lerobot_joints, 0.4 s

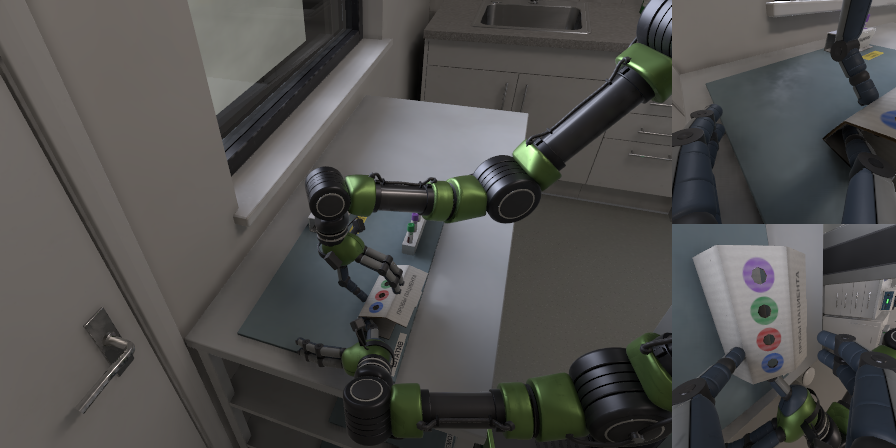R joints -15 38 67 2 -107 -146, 570 -36 93, -64 23 -73, -69 24 68, 80, tips 0 -53 146, 12 44 147, -12 45 147. L joints 1 20 66 68 -94 4, 655 27 29, 58 -72 -38, -80 -59 -10, 126, tips 0 75 145, 12 -74 147, -12 -74 147. Torso joints 645. Base. Camera 569 561 778, 10 -75 -65, -99 -9 -5
{"right_j1.pos": -14.5, "right_j2.pos": 38.1, "right_j3.pos": 66.7, "right_j4.pos": 1.8, "right_j5.pos": -107.1, "right_j6.pos": -145.6, "right_grip.pos": 64, "right_thumb_x.pos": 0.0, "right_thumb_y.pos": -52.8, "right_thumb_z.pos": 145.8, "right_index_x.pos": 11.5, "right_index_y.pos": 44.1, "right_index_z.pos": 147.0, "right_middle_x.pos": -11.5, "right_middle_y.pos": 45.2, "right_middle_z.pos": 147.2, "left_j1.pos": 1.0, "left_j2.pos": 19.9, "left_j3.pos": 65.6, "left_j4.pos": 68.4, "left_j5.pos": -93.6, "left_j6.pos": 3.9, "left_grip.pos": 100, "left_thumb_x.pos": 0.0, "left_thumb_y.pos": 75.2, "left_thumb_z.pos": 145.3, "left_index_x.pos": 11.5, "left_index_y.pos": -74.1, "left_index_z.pos": 146.5, "left_middle_x.pos": -11.5, "left_middle_y.pos": -74.1, "left_middle_z.pos": 146.5, "t1.pos": 644.6, "forward.pos": 0.0, "left.pos": 0.0, "turn_left.pos": 0.0}

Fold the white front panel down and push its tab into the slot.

{"right_j1.pos": -14.4, "right_j2.pos": 38.7, "right_j3.pos": 65.2, "right_j4.pos": 1.9, "right_j5.pos": -106.4, "right_j6.pos": -145.8, "right_grip.pos": 62, "right_thumb_x.pos": 0.0, "right_thumb_y.pos": -48.6, "right_thumb_z.pos": 145.6, "right_index_x.pos": 11.5, "right_index_y.pos": 47.7, "right_index_z.pos": 147.0, "right_middle_x.pos": -11.5, "right_middle_y.pos": 47.8, "right_middle_z.pos": 147.2, "left_j1.pos": 0.6, "left_j2.pos": 19.4, "left_j3.pos": 65.9, "left_j4.pos": 65.8, "left_j5.pos": -92.4, "left_j6.pos": 2.3, "left_grip.pos": 100, "left_thumb_x.pos": 0.0, "left_thumb_y.pos": 73.2, "left_thumb_z.pos": 146.3, "left_index_x.pos": 11.5, "left_index_y.pos": -74.1, "left_index_z.pos": 146.5, "left_middle_x.pos": -11.5, "left_middle_y.pos": -74.1, "left_middle_z.pos": 146.5, "t1.pos": 643.9, "forward.pos": 0.0, "left.pos": 0.0, "turn_left.pos": 0.0}
